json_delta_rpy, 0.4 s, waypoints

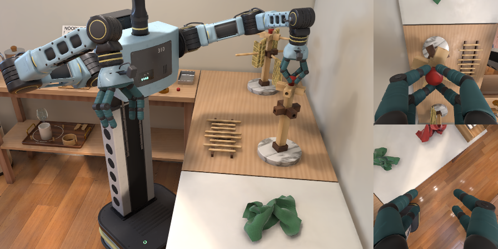R 452 -372 431, 37 -13 -92, 1 -99 14, 66, tips 19 -41 131, 19 41 131, -19 41 131, -19 -41 131. L 522 327 345, 0 0 -100, -79 -62 0, 7, tips 20 7 129, 19 -17 130, -19 -6 128, -19 5 130. Base. Camera 1120 -798 897, -61 59 -53, 70 72 0

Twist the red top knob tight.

{"right": {"position": {"x": 0.4, "y": 0.3, "z": 0.0}, "index": {"index_x": 0.0, "index_y": 0.7, "index_z": -0.1}, "middle": {"middle_x": 0.0, "middle_y": 0.2, "middle_z": 0.1}, "ring": {"ring_x": 0.0, "ring_y": -0.3, "ring_z": 0.0}}, "left": {"position": {"x": 1.5, "y": 1.2, "z": -1.5}, "rotation": {"roll": 0.0, "pitch": 0.1, "yaw": -5.0}, "grip": 0.00, "thumb": {"thumb_x": -2.2, "thumb_y": -5.1, "thumb_z": -2.3}, "index": {"index_x": 0.0, "index_y": 16.0, "index_z": -6.0}, "middle": {"middle_x": 0.0, "middle_y": 7.2, "middle_z": -3.3}, "ring": {"ring_x": 0.0, "ring_y": -14.2, "ring_z": -8.1}}, "base": {"forward": 0.1, "left": -0.1, "turn_left": 0.0}}
